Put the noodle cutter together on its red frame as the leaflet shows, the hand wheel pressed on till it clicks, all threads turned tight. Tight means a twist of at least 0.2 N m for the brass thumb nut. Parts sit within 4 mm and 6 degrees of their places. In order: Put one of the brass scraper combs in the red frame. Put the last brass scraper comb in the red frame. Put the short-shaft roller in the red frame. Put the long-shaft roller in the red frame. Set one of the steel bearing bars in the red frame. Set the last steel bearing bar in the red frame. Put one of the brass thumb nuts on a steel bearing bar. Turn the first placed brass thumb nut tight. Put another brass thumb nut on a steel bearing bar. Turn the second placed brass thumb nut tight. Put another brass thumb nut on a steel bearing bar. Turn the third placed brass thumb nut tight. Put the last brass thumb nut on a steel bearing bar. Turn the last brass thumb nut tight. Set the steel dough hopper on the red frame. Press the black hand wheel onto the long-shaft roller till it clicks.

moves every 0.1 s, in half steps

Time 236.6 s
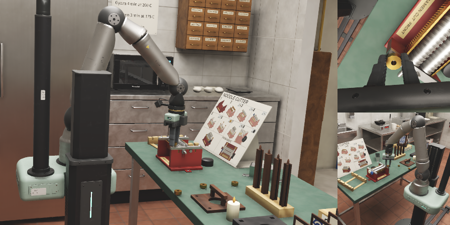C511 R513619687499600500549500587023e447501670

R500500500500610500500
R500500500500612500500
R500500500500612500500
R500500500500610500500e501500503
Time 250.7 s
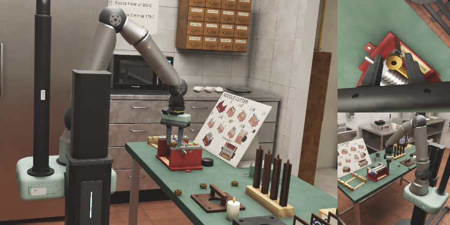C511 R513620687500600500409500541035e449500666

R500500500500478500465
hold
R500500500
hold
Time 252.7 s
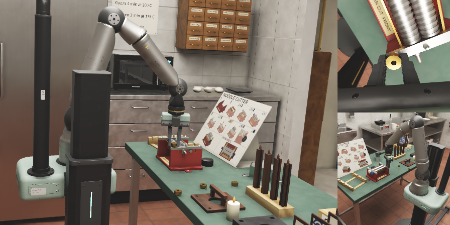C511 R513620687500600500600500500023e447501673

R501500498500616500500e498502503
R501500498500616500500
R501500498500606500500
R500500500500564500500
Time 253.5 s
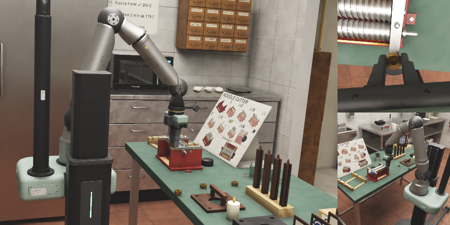C511 R513620687500600500548500412023e447501675

R500500500500402500500
R498500499500388500500
R500500500502386501500
R500500500502386501500
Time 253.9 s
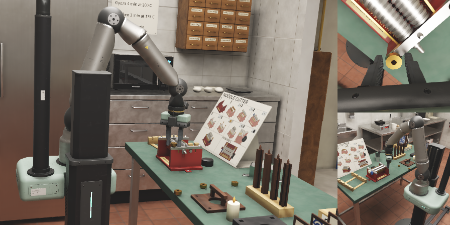C511 R513620687500600500597500475035e447501673

R500500500500386500500
R500500500500384500500
R500500500500386500500
R500500500500386500500
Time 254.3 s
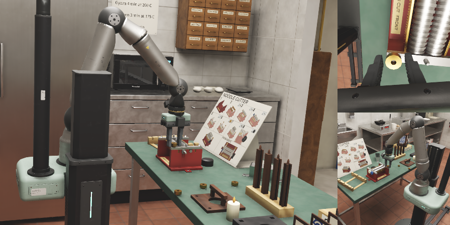C511 R513620687500600500581500559035e448501671

R500500500500386500500e505498486
R500500500500386500500
R501500498500386500500
R500500500500386500500
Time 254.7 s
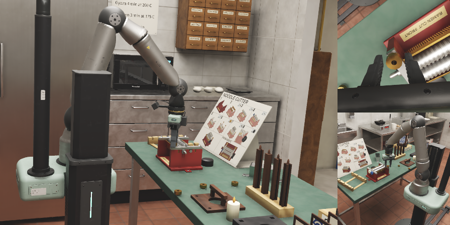C511 R513620687500600500506500600035e448501669

R500500500500386500500
R500500500500386500500
R500500500500386500500
R500500500500386500500
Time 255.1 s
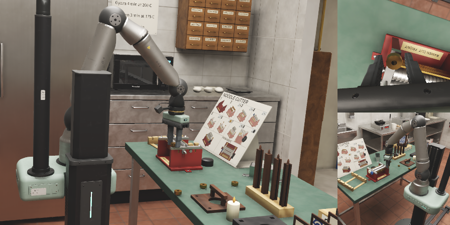C511 R513620687500600500427500568035e449501667

R500500500500394500500
R500500500500434500500
R500500500500478500465
hold
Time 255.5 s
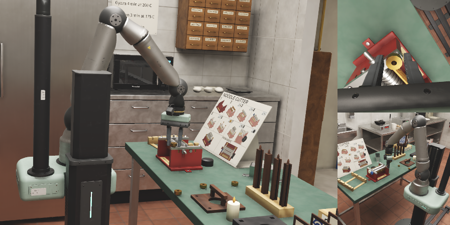C511 R513620687500600500403500523023e449501666

hold
hold
R500500500500510500500
R500500500500550500500
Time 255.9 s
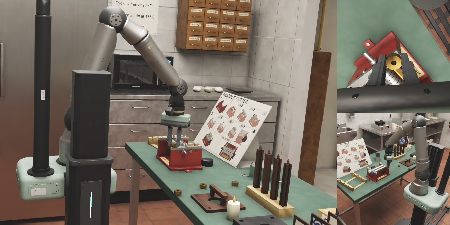C511 R513620687500600500405500532023e449501666

R500500500500592500500e500500500
R500500500500610500500
R500500500500614500500
R500500500500614500500
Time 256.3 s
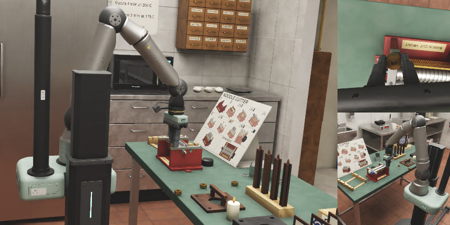C511 R513620687500600500450500587023e449501667

R500500500500614500500
R501500498500614500500
R501500498500614500500
R501500498500616500500
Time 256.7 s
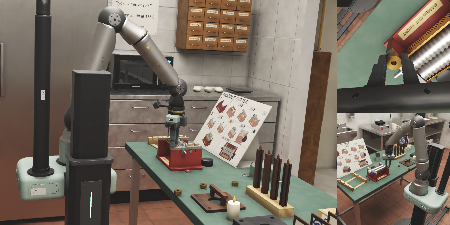C511 R513620687500600500545500589023e448501669

R501500498500616500500
R501500498500614500500
R501500498500614500500e501500503
R501500498500614500500
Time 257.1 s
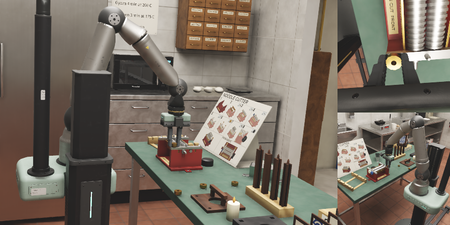C511 R513620687500600500598500522023e448501671

R501500498500614500500
R501500498500614500500
R501500498500616500500
R501500498500614500500
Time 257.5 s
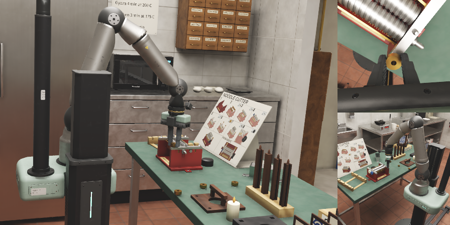C511 R513620687500600500585500447023e447501674

R501500498500606500500
R500500500500566500500
R500500500500522500500
hold
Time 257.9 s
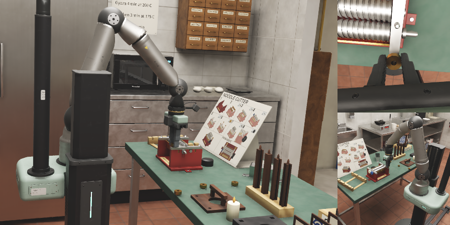C511 R513620687500600500548500413023e447501675

hold
R498500499500452500512
R498500499502402501500
R500500500502386501500e505498482
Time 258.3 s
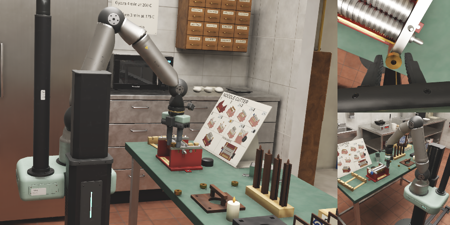C511 R513620687500600500583501445035e447501674

R502500501500386500500
R501498498500386500500
R500500500500386500500
R500500500500386500500
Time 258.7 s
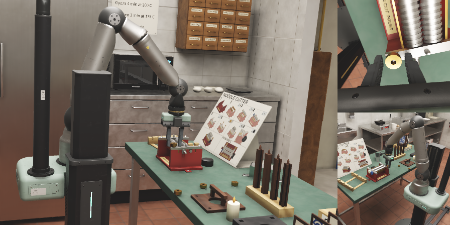C511 R513620687500600500598500518035e448501672

R500500500500386500500
R500500500500386500500
R500500500500386500500
R500500500500386500500
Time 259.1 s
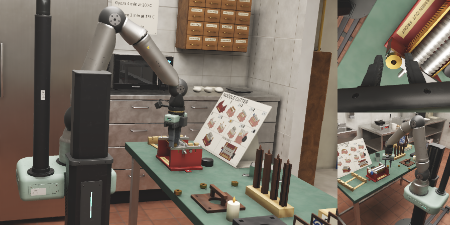C511 R513620687500600500549500587035e448501670

R500500500500386500500
R500500500500386500500
R500500500500386500500e505500486
R500500500500386500500
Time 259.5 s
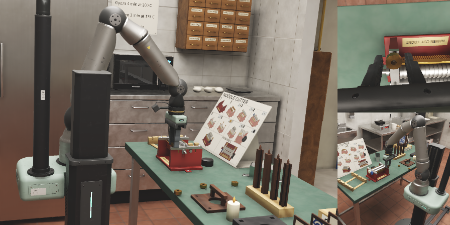C511 R513620687500600500454500589035e449501668

R500500500500386500500
R500500500500384500500
R500500500500394500500
R500500500500436500500
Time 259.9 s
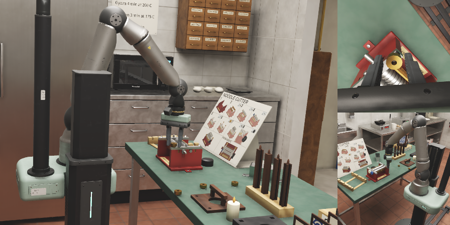C511 R513620687500600500404500528035e449501666

R500500500498478499465
hold
hold
hold
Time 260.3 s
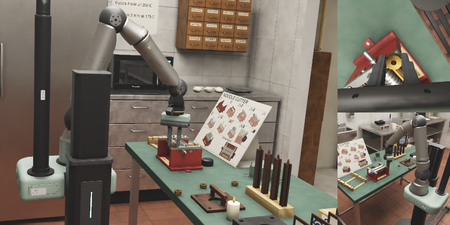C511 R513620687501600500403501524023e449501666

R500500500500508500500
R500500500500542500500
R500500500500580500500
R500500500500598500500
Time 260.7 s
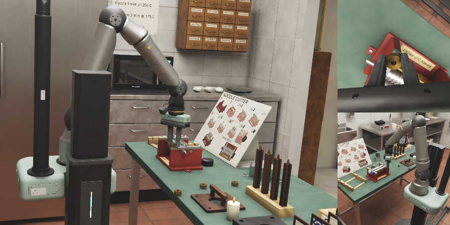C511 R513620687500600499415501553023e449501667

R500500500500600500500
R500500500500600500500
R500500500500600500500
R501500498500600500500e500500500
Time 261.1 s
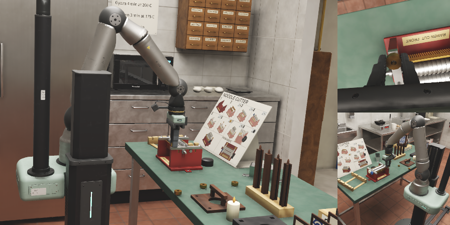C511 R513620687500600499486501599023e448501669

R501500498500600500500
R501500498500600500500
R500500500500600500500
R500500500500598500500
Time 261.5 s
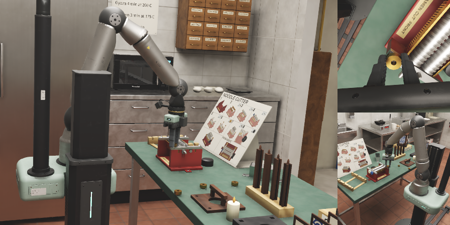C511 R513620687499600500559501581023e448501670

R501500498500596500500
R501500498500584500500
R501500498500570500500
R501500498500564500500
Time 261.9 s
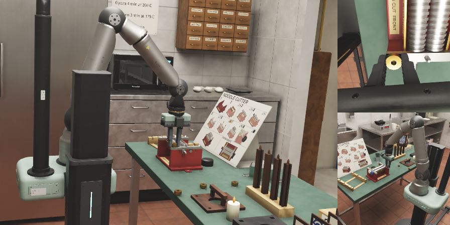C511 R513620687499600500592501538023e448501671

R501500498500562500500
R501500498500564500500
R500500500500564500500
R500500500500564500500e500500500
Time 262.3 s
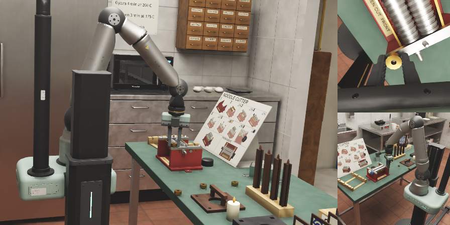C511 R513620687500600500599501486025e447501673

R500500500500560500500
R501500498500538500500
hold
hold
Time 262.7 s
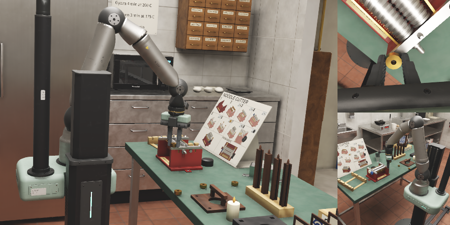C511 R513620687500600500593501464025e447501673

R500500500500502500511
hold
R500500500500500500500
hold
R500498500
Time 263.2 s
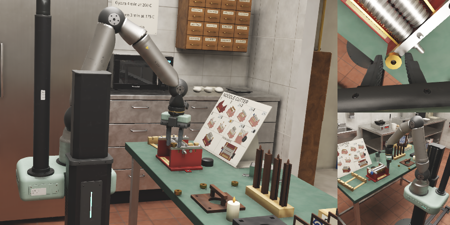C511 R513620687500600500593501464036e447501673

R500488500
R501476498500498500500
R503462492500492500500
R509456484500482500500
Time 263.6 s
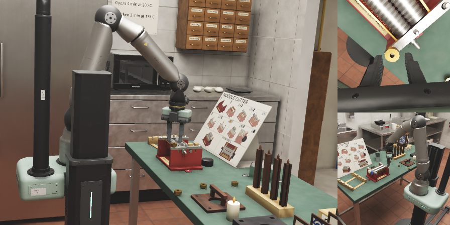C511 R513615686500600501594500466036e444500670

R519472465500464500500
R529494447500446500504
R535516435500432500500
R540530428500426500500
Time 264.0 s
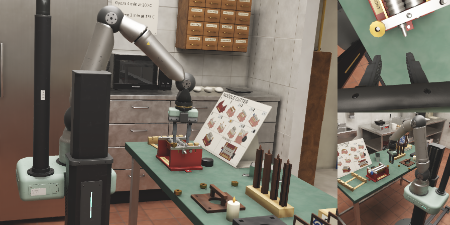C511 R519613675500600501600500504040e447500668

R542536425498426499500
R540536425498426499500
R540536425500424500500e556518478
R541536426500424500500
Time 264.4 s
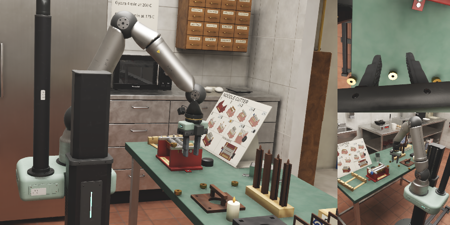C511 R528621659499600500581500558040e460504666

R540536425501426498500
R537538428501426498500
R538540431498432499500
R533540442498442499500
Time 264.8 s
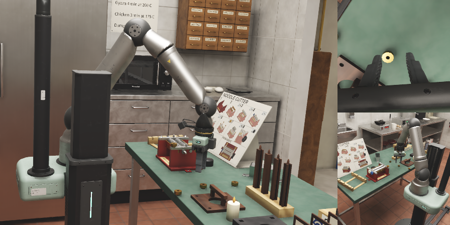C511 R538631641500600500534500594040e472510659

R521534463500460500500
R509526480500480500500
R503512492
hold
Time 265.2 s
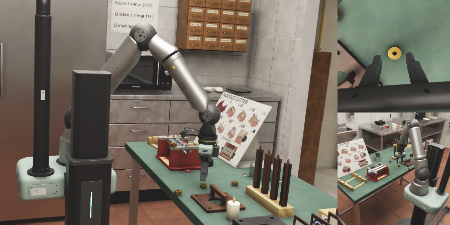C511 R540635637499600500520500598040e478514655

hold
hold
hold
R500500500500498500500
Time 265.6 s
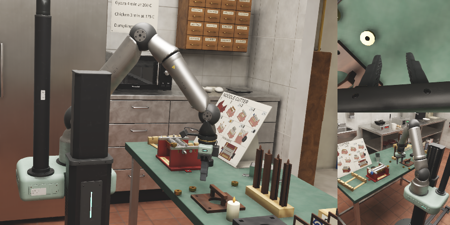C511 R540635637500600500520500598040e477513655

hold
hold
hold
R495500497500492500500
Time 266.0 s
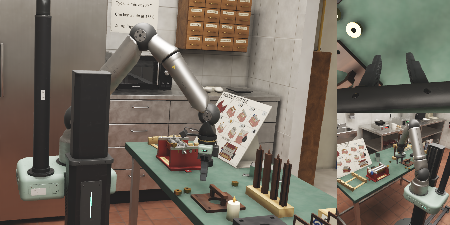C511 R540635637500600500520500598040e477513655

R488498489500482500500
R478494480500466500500
R467490470500450500500
R457490463501438498500
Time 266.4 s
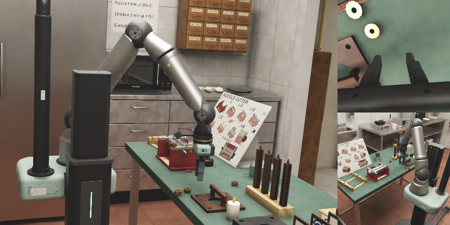C511 R534634632500600500488500599040e474511652

R455490459501432498500
R459494464500438500500
R466502472499450502500
R478512482500470500500
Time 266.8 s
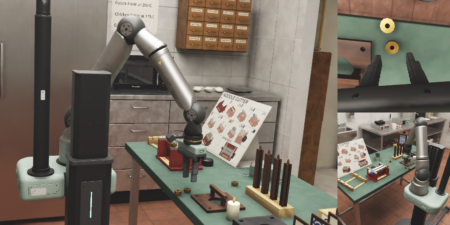C511 R525633625500600500448500585040e467508646

R490516490500486500500
R498512496
R500504500
hold
hold
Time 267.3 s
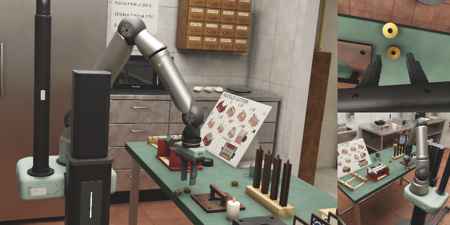C511 R525635624500600500445500583040e468509645

R500510500e504502491
R500520500
R501530498
R500536500498498499500
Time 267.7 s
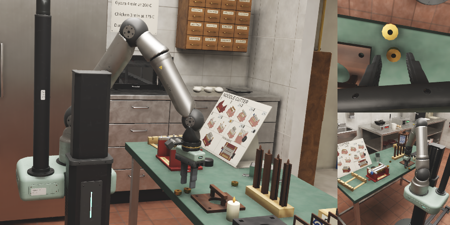C511 R525639624500600500445500583040e471510643

R498530499
R500518500
hold
R500502500
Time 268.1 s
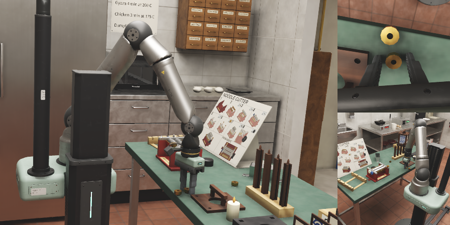C511 R525644624500600500444500583040e474512642

R500500500500500500460
hold
R500500500
hold
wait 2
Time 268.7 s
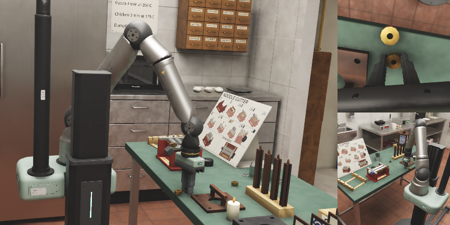C511 R525644624500600500444501583023e474512642

R500488500
R501472503500496500500
R504452519500478500500
R507438539500456500500
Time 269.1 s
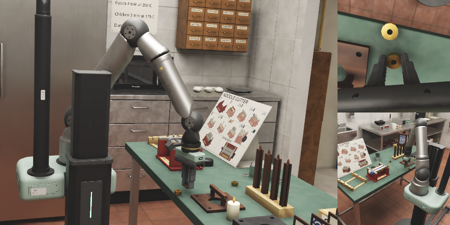C511 R525638626501600500438500579023e469510644

R511442561500434500500
R514452578500416500500
R515464583499410502500
R515470583501408503500
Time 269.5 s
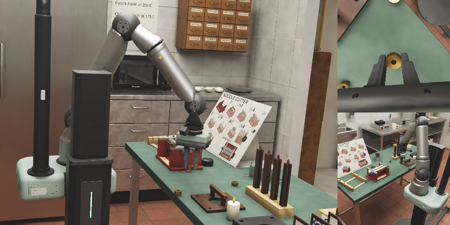C511 R528627642500600499405501530023e463505648

R515474583502408501500
R516476586501408498500
R516476586500410500500e499500504
R515474583502410501500
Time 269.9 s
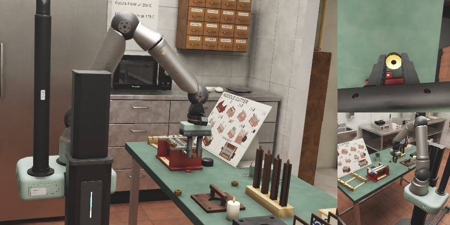C511 R531622658500600500405500468023e462505651

R515474583502408501500
R514474585500408500500
R516476586500408500500
R515478583503410499500
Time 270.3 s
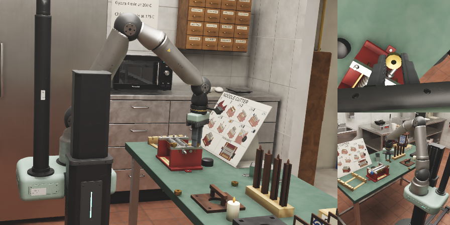C511 R535615679500600499457499410023e465506653

R514484578503416499500
R513488570500424500500e530516499
R509500550500446500500e528514498
R506508526502470501500
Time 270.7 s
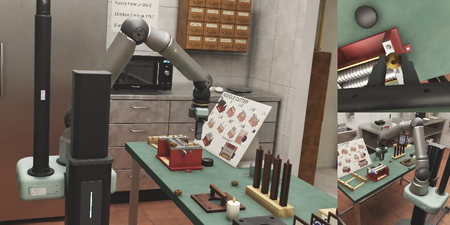C511 R537613694500600500511500401023e471509654

R502508511503486499500
R501502503
hold
R500500500
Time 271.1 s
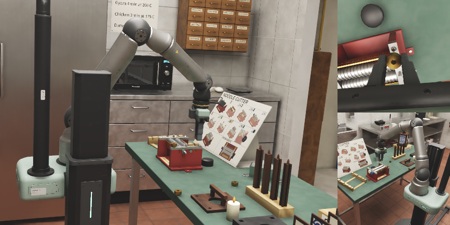C511 R538614696500600501517501402023e472510653

hold
R503502499
R506504502498502499500
R508504503
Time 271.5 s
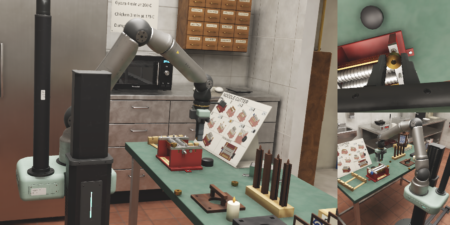C511 R539614696500600500517500401023e472510654

R506504502
R503504499
R503504499
R502506501
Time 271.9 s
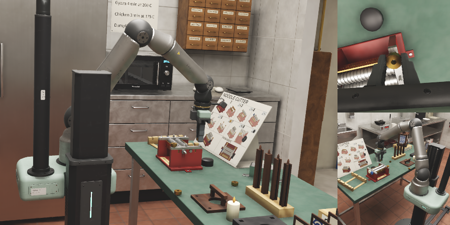C511 R539615696500600500517500401023e473511654

R500510500
R500510500
R500510500
R500512500
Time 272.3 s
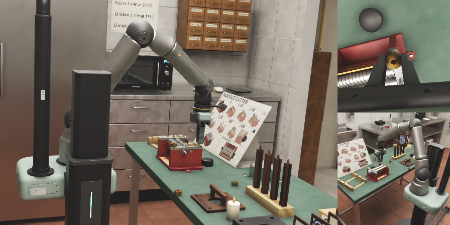C511 R539618696500600500517500401023e475511654

R500512500
R500510500
R500500500
hold
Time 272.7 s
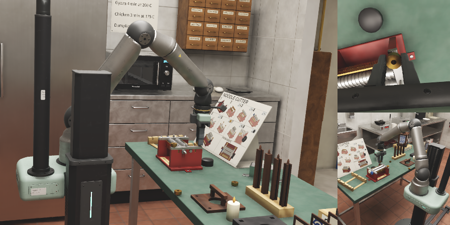C511 R539619696500600500517500401023e475512654

hold
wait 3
R500500500500548500500
R500500500500596500500
R500500500500612500500
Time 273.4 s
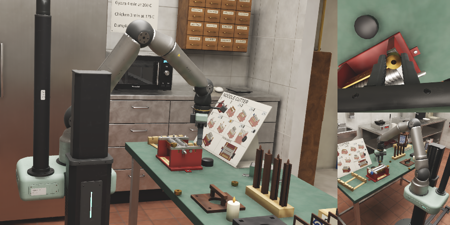C511 R539619696500600500480500402023e474511657

R500500500500612500500
R500500500500612500500
R500500500500614500500
R500500500500614500500e494498520
